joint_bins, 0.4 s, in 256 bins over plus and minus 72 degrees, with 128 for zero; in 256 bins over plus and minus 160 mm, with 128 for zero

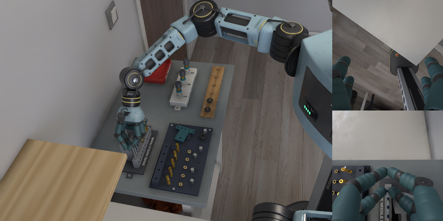R joints 94 62 -111 81 -57 47 -143, 582 -305 135, 33 47 -82, 82 -57 0, 0, tips 19 -6 131, 19 7 130, -19 8 131, -19 -10 131. L joints 151 46 -147 109 -56 75 -52, 443 260 285, 0 0 -100, 0 -100 0, 112, tips 19 66 131, 19 -66 131, -19 -66 131, -19 66 131. Torso joints 778. Base. Camera 628 460 1072, -16 -66 -73, -93 35 -11

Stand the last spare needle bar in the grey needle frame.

124 127 129 126 129 126 125 0 128 128 128 128 128 128 128 128 128 128 128 128 128 128 128 128 128 128 128 255 128 128 128 128 128 128 128 128 128 128 128 128 128 128 128 128
